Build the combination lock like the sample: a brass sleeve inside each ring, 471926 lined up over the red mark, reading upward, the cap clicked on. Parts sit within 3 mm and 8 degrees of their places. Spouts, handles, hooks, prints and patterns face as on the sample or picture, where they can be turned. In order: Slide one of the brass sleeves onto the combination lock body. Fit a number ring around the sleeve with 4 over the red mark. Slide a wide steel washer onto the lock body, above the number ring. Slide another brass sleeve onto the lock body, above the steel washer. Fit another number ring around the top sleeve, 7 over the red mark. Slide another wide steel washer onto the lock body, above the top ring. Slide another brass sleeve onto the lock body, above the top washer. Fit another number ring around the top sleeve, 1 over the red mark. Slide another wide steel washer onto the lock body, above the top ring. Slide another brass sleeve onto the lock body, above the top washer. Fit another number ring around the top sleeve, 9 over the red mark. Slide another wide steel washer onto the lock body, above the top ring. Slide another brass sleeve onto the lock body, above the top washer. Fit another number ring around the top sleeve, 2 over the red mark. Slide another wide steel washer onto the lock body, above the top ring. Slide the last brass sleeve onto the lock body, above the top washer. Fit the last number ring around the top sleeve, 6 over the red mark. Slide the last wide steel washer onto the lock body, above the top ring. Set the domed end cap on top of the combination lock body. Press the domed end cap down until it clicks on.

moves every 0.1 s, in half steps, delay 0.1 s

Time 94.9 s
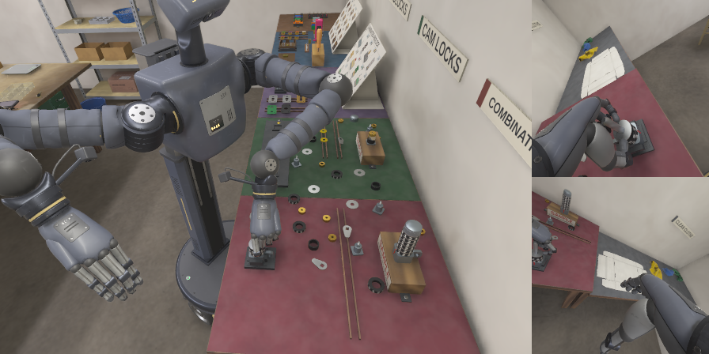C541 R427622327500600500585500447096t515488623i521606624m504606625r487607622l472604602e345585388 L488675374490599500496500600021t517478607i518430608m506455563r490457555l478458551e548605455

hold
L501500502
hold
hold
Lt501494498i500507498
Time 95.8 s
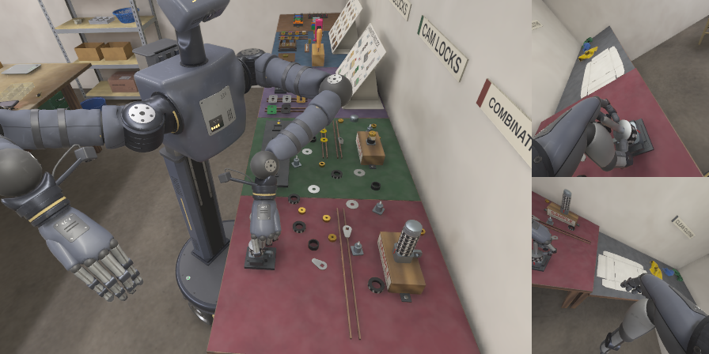C541 R427622327500600500585500447096t515488623i521606624m504606625r487607622l472604602e345585388 L488675375490600500496500600022t517479607i517429608m506455563r490457555l478458551e548606455

L500468500t499504500i499494500m500501504r500502504l500501503
L500452500m500500506
L500440500m500500506r500502507l501502506e500458504
L501438502m500500506r500500504l501501503e497456504
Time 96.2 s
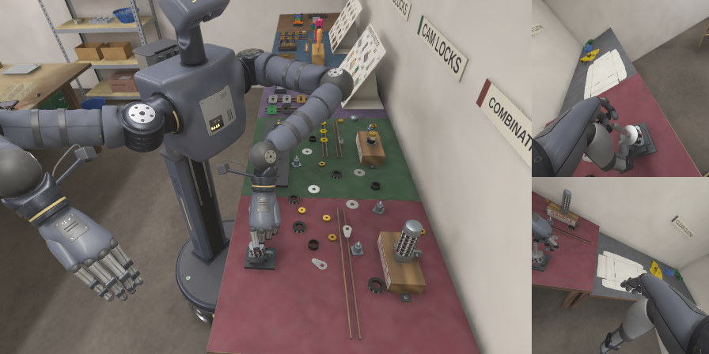C541 R427622327500600500585500447096t515488623i521606624m504606625r487607622l472604602e345585388 L488666374490599499496500600029t516483607i516423608m506455568r490459559l478459553e548602456

L501442502m500501505r500500504
L498452501l500500502
L500464500r500500502
L500482500m500500501r500500502
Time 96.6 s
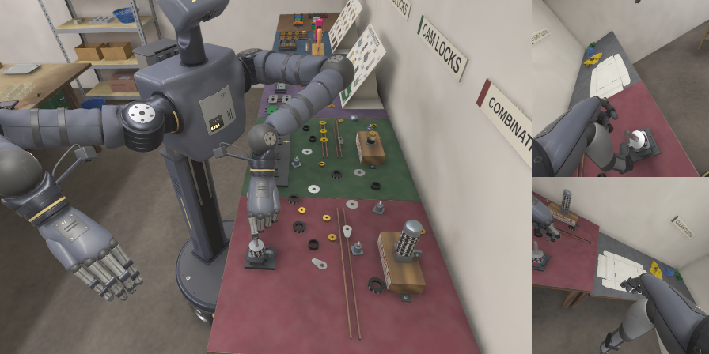C541 R427622327500600500585500447096t515488623i521606624m504606625r487607622l472604602e345585388 L488654375490600499496500600029t516483607i516423608m506456573r490459564l478461557e548594457

L500494500l501500502
Lr500501501
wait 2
Lt501502503i500497505m500500504
Lt502509512i501488514m499495523
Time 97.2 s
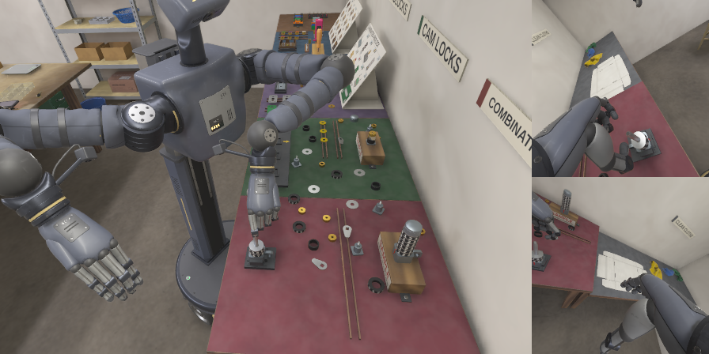C541 R427622327500600500585500447096t515488623i521606624m504606625r487607622l472604602e345585388 L488653375490600500496500600029t516484607i516423608m506456574r490460566l479461559e548592457

Lt502518516i502478516m499478542
Lt497523512i504477509m500446543
Lt498518504i505489502m501449525
Lt498510499i505495499m501462507
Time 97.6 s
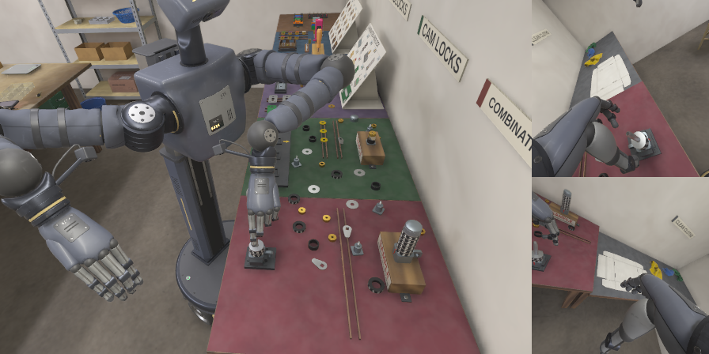C541 R427622327500600500585500447096t515488623i521606624m504606625r487607622l472604602e345585388 L488653375490600500496500600082t516506624i519397625m505420624r490460566l479461559e548592457

Lt500504499m501483500
hold
hold
hold
L505486509t500496501i501503501m500502500
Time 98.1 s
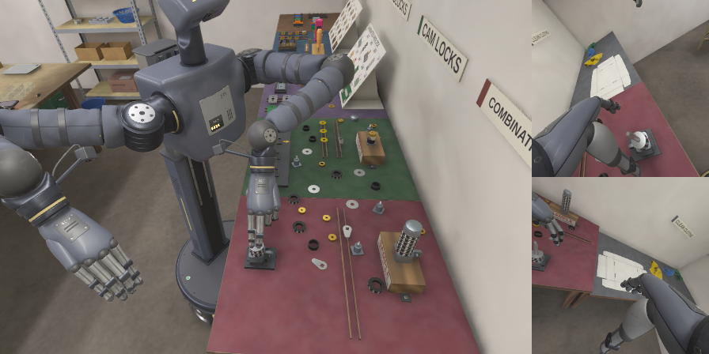C541 R427622327500600500585500447096t515488623i521606624m504606625r487607622l472604602e345585388 L488653375490600500496500600096t515512623i523394624m506394625r490460566l479461559e548592457

L513474523500504500500t500485501i501514501m500510500
L527482545499508498500t500484501i500516501m500512500
L538498566501512497500t499488500i500512500m500512500e540490560
L546510580501516497500t499488500i500512500m500512500e546498575
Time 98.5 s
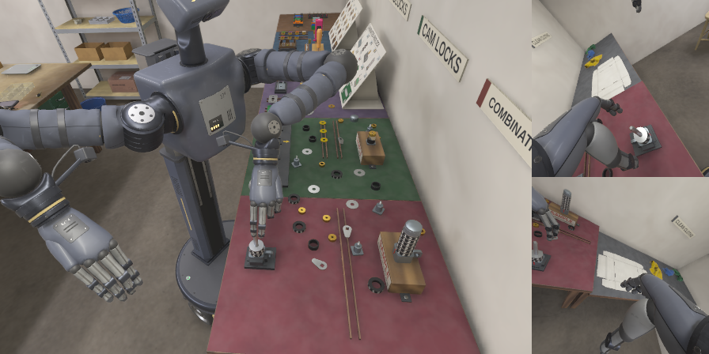C541 R427623327500600500585500447096t515488623i521606624m504606625r487607622l472604602e345585388 L491649380491600499499500600079t516499625i524407625m506402625r490460566l479461559e552591463

L550518587501518497500t500486500i500512500m500512500e548506588
L551524588501518497500t500486500i500512500m500512500e545512594
L551526588501518497500t500489500i500512500m500512500e542518600
L551526588502518499500t500493500i500505500m500512500e535520604
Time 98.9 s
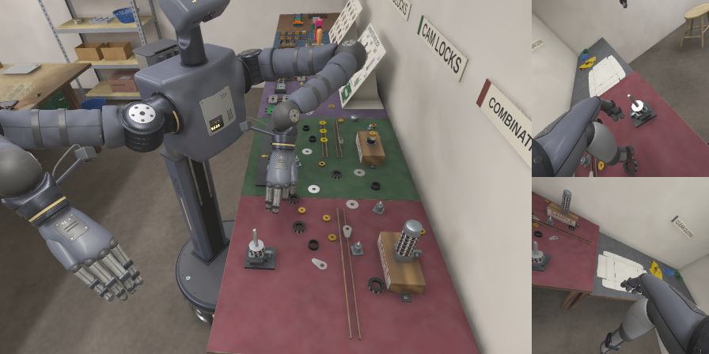C541 R428622327500600500585500447096t515488623i521606624m504606625r487607622l472604602e345585388 L502653398493600500512500599049t515483624i524422625m506418625r490460566l479461559e562591482

L551526588502518499500t500498500i500505500m500505500e524514606
L550528587501518497500t500498500m500505500e516514608
L550528587501518497500t501492498i499506499m500504499r500500499l500500499e508516610
L550526587501518497500t500499500i500501500m500502500r500500501l500501500e499516610
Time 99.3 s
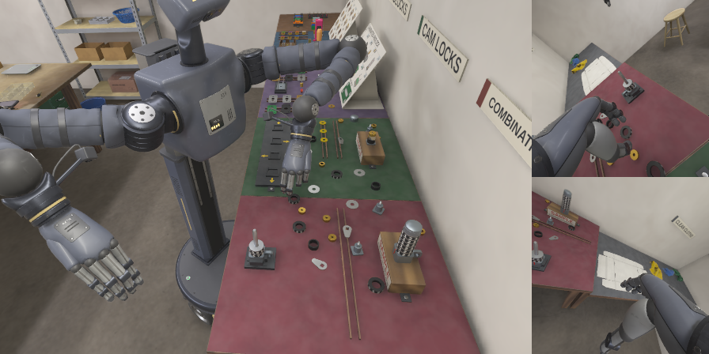C541 R428622327500600500585500447096t515488623i521606624m504606625r487607622l472604602e345585388 L514659418495600501526500597034t515477625i524430625m506428625r490460566l479461559e568595506

L550526587499518498500i500499500e490518615
L551526588499518498500r500500501l500500501e480520614
L551526588501518497500
L550528587501518497500
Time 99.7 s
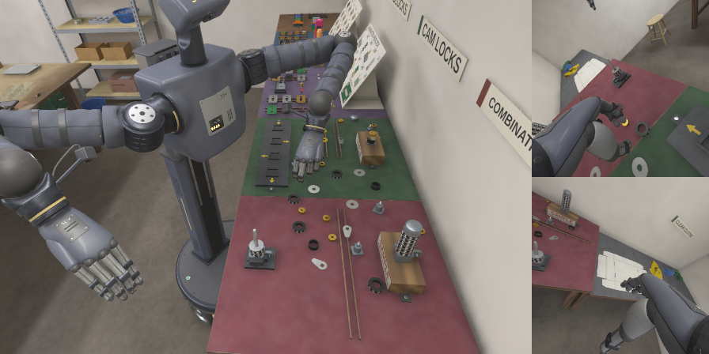C541 R428622327500600500585500447096t515488623i521606624m504606625r487607622l472604602e345585388 L525665438496600501538501592031t515476624i524430625m506430625r490460567l479461560e566600531

L550528587501518497500
L550526587500518496500
L550526587498520496500
L549526580499518498500
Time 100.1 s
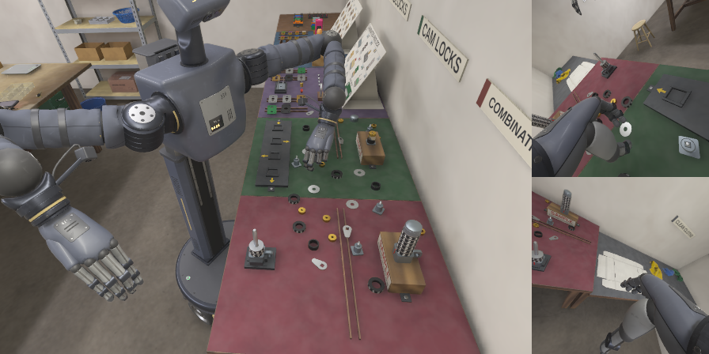C541 R428622327500600500585500447096t515488623i521606624m504606625r487607622l472604602e345585388 L536671457499600501550500587031t515476625i524430625m506430625r490460567l478461560e557605553

L543524570501516497500
L531524552501512497500
L520524532499508498500
L511520517
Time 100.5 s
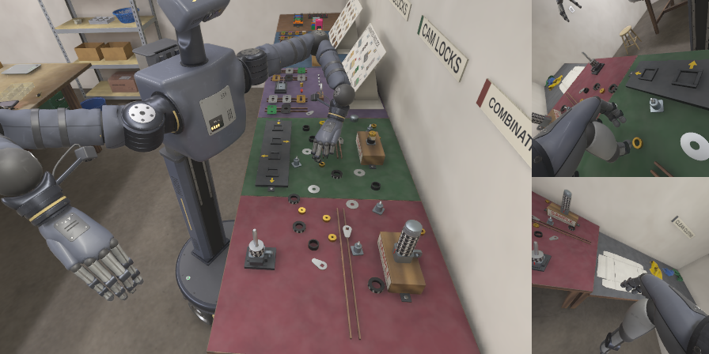C541 R428622327500600500585500447096t515488623i521606624m504606625r487607622l472604602e345585388 L545676473500600500560500580031t515476625i524430625m506430625r490460567l478461560e548608565

L504512507
hold
hold
L500500500
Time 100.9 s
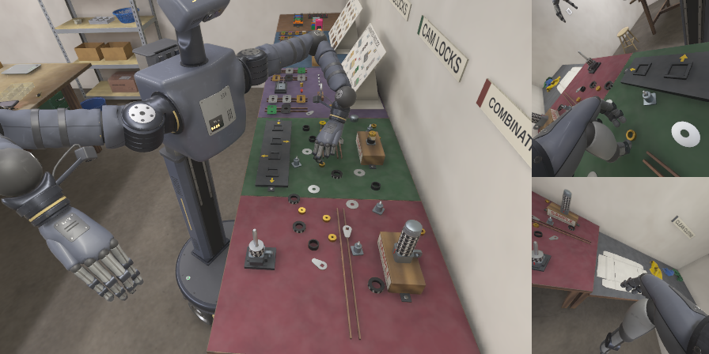C541 R427622327500600500585500447096t515488623i521606624m504606625r487607622l472604602e345585388 L547679475500600499561500579031t515476625i524430625m506430625r490460567l478461560e547608566

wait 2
L502514499
L502526499
L500528500
L500524500
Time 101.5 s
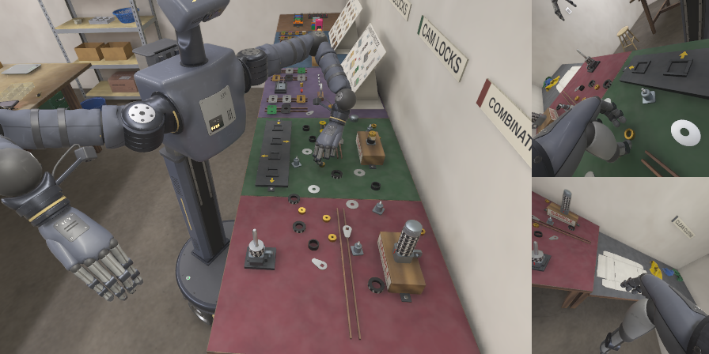C541 R427622327500600500585500447096t515488623i521606624m504606625r487607622l472604602e345585388 L547682475500600500561500579031t515476625i524430625m506430625r490460567l478461560e548609565

L501518502e508496493
L501514502
hold
hold
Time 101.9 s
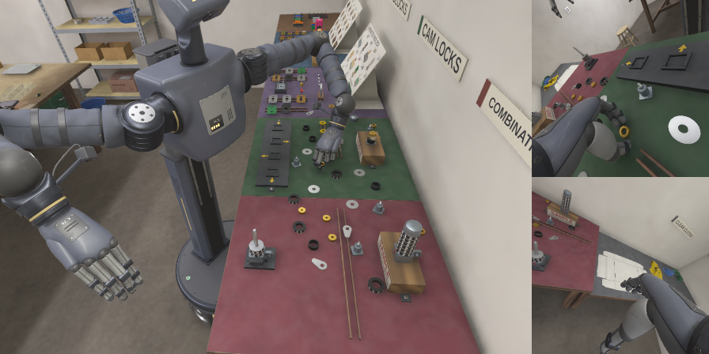C541 R427622327500600500585500447096t515488623i521606624m504606625r487607622l472604602e345585388 L547687475500600499561500579031t515476625i524430625m506430625r490460567l478461560e549609564

hold
Lt500491500i500508500m500508500
Lt500497500i500503500m500501500
Lt501492498i500503499m500503499r500500498l501500499
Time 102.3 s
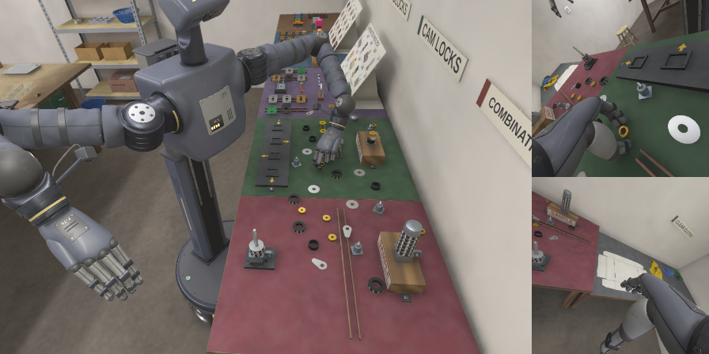C541 R427622327500600500585500447096t515488623i521606624m504606625r487607622l472604602e345585388 L547687475500600500561500579024t515473625i524434625m506434625r490460567l478461560e549609564

L499502498t501488497i499504499m500505498r500500497l501500497
Lt501488497i499505499r500500497
L500500500r500500497l501500497
Li500505499r500500497
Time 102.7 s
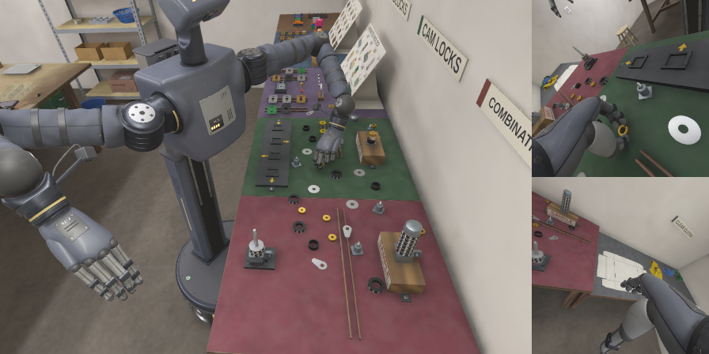C541 R427622327500600500585500447096t515488623i521606624m504606625r487607622l472604602e345585388 L547687475500600500561500579015t515466623i523436625m506437624r490460564l479461557e549609564

Lm500503499r500500497l501500498
Lr500500497l500500498
Lt501492498i499505499l500500498
Lr500499497l500500498
L500496500
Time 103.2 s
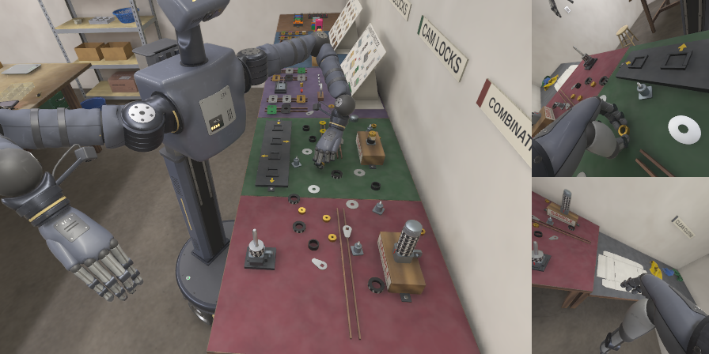C541 R427622327500600500585500447096t515488623i521606624m504606625r487607622l472604602e345585388 L547687475500600499561500579014t515466623i524436625m506437624r490460560l479461554e549609564

L500490500i499506499r500499498l500499498
L499480498
L495466496
L487458480t501491498i499506498m500504500r499499499l500499499
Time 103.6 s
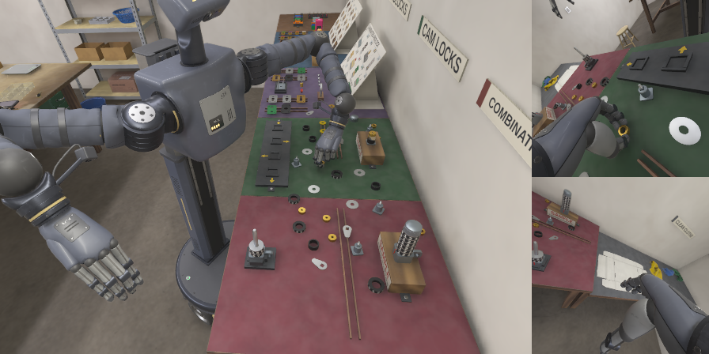C541 R428622327500600500585500447096t515488623i521606624m504606625r487607622l472604602e345585388 L547685475500600500561500579014t515466623i524436626m506437624r490459557l479460552e549608564

L473460455
L463464433
L455466418i499506498r500498499l500499500
L449468412e550482417
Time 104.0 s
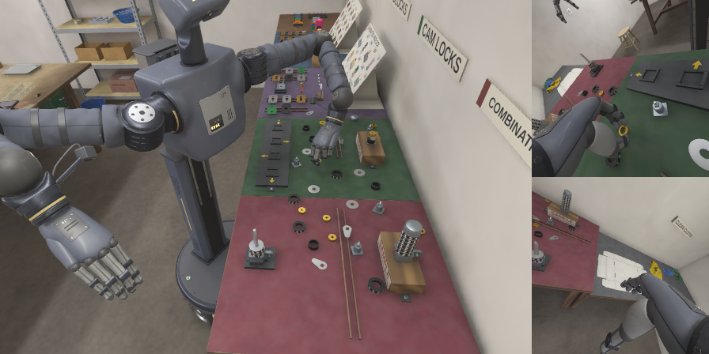C541 R427622327500600500585500447096t515488623i521606624m504606625r487607622l472604602e345585388 L542676466500600500561500579014t515466624i524436625m506438625r490459556l478459551e553607559

L446468411500500500500e550472404
L447468413
L447468413
L447470413
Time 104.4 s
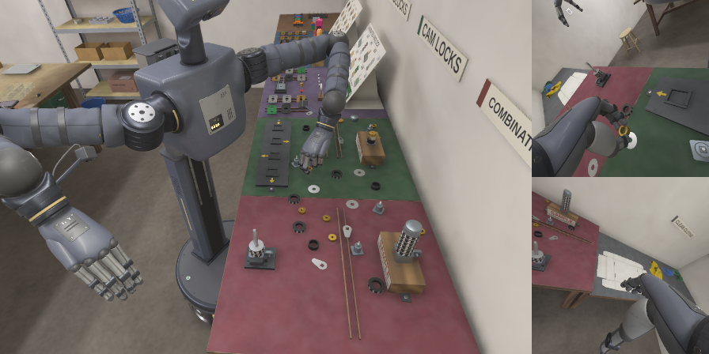C541 R427622327500600500585500447096t515488623i521606624m504606625r487607622l472604602e345584388 L530669446501600500561500579014t515466624i524437625m506438625r490457556l478458551e564602538

L447470413e518472392
L449468412e508470386
L447468413e500470393
L447468413e491472393
